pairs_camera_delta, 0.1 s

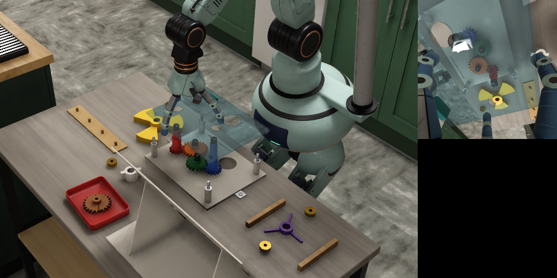R -57 -59 1622, -1 78 63, -98 -13 14, 142, tips 0 -89 142, 73 42 144, -77 43 142. Base. Camera 1115, 2 -78 -63

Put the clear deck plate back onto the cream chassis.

position x=-5 y=+11 z=+15 rotation rx=+0.2 ry=+0.0 rz=+0.1 thumb thumb_x=-2 thumb_y=+21 thumb_z=+7 index index_x=-14 index_y=-11 index_z=+5 middle middle_x=+21 middle_y=-19 middle_z=+8 | base forward=+0 left=+0 turn_left=+0.0
